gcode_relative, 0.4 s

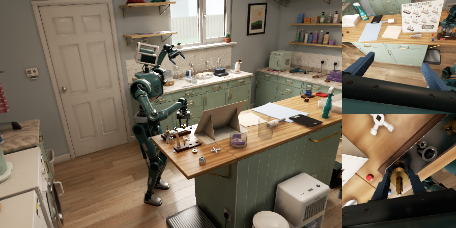R 395 -183 949, 0 0 -100, -96 -27 0, 43. L 205 431 1379, 73 -37 -57, -63 -69 -36, 110. Base. Camera 899 -1941 1811, -30 87 -38, 95 30 -6

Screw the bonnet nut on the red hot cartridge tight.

T1 G91 G1 X0.1 Y-0.2 Z0.3 A0.3 B0.3 C46.1 S43.3
